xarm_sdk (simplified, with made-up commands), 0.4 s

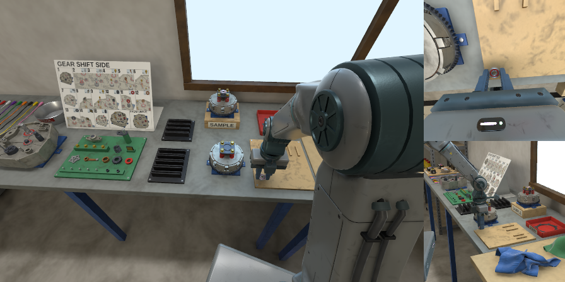R 419 141 37, 0 0 -100, 30 -96 0, 25. Base. Head 21 46. Camera -1 179 616, 65 24 -72, 35 -94 0
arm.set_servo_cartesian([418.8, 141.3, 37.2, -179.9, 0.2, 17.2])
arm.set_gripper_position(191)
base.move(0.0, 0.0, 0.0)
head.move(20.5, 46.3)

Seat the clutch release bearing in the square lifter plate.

arm.set_servo_cartesian([421.3, 155.6, 113.9, -179.9, 0.2, 17.1])
arm.set_gripper_position(0)
head.move(20.4, 46.3)
